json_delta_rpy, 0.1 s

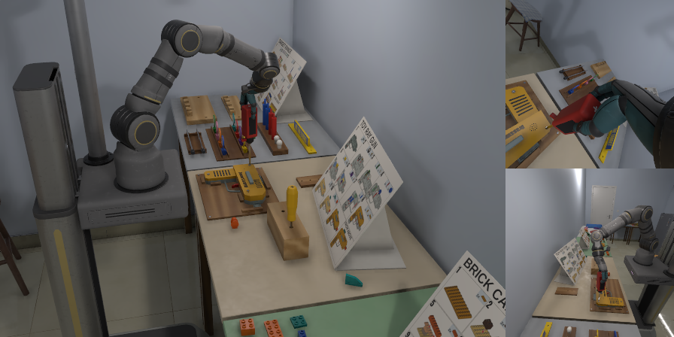R 426 294 236, 0 0 -100, -26 97 0, 36, tips 13 12 105, 21 60 105, 5 61 105. Base. Camera 91 -1343 901, 18 87 -46, 98 -21 -1

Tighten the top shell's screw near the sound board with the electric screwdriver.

{"arm": {"position": {"x": -0.2, "y": -0.1, "z": -0.4}, "grip": 0.25}}
